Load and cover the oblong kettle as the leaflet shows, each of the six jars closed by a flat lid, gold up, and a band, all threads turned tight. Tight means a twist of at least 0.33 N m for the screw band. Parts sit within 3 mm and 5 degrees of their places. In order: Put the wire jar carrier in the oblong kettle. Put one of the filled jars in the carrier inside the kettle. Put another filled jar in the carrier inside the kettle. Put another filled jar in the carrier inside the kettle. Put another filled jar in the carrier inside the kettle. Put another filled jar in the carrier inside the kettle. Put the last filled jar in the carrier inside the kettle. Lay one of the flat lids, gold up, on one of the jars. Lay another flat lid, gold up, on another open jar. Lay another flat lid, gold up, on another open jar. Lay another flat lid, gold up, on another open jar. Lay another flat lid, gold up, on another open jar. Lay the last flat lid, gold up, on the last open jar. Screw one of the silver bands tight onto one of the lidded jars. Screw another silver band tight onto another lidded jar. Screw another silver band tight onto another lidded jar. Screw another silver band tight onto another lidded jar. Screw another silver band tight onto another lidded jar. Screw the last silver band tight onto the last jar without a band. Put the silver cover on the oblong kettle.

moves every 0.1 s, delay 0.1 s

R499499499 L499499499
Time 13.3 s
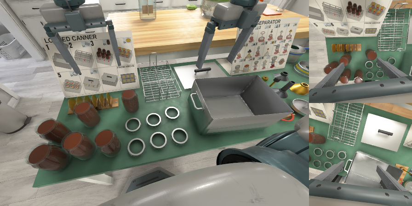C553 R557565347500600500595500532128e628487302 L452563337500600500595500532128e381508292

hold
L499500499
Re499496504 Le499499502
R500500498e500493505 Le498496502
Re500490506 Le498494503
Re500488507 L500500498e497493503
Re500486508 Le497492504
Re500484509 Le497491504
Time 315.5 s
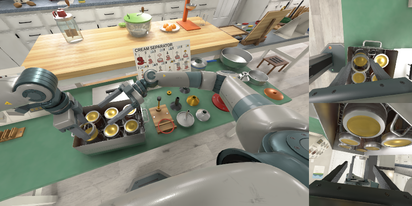C553 R445610318423526441561500421101e581592350 L427620304500600500456500590073e350559268

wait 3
L500499499
hold
hold
L500509499
L499518499
L499523499
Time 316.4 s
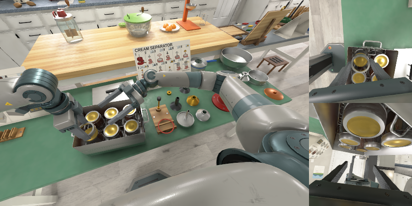C553 R445610318423526441561500421101e581592350 L426621304500600500456500590073e350560268

L499521499
L500518499
L501515499
L501514499
L501512499
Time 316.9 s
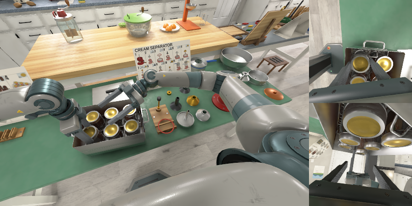C553 R445610318423526441561500421101e581592350 L426629304500600500456500590073e350565267

L501508499
hold
hold
hold
L500505499500514500500
L500505499500529500500e500499499
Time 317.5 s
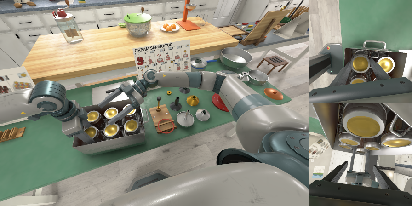C552 R445610319423526441561500421101e581592350 L426631304500600500456500590073e350566267

L500505499500541500500e499496499
L501505500500546500500
L501505500500548500500
L501505500500549500500
L501505499500549500500
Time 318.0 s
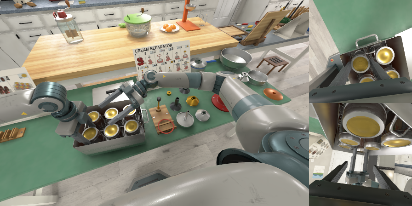C552 R445611319423526441561500421101e581593350 L426632304500600500500500600073e350566267

L501505499500549500500
L501505499500549500500
L501505499500549500500e500496501
L501505499500549500500
L501505499500549500500
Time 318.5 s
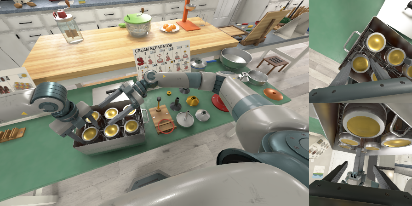C552 R445611319423526441561500421101e581592350 L426632304500600500560500580073e350564267

L501505499500549500500
L501505499500549500500
L501505499500549500500
L501505499500547500500
L501505499500535500500
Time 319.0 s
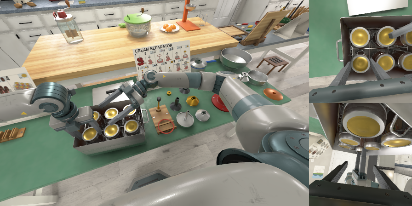C552 R445611319423526441561500421101e581593350 L426632304500600500596500528073e350562268

L501502499
L501492499
L500481499500500500500e499486501
L500475499500481500500e500483502
L501471500500460500500e498481501
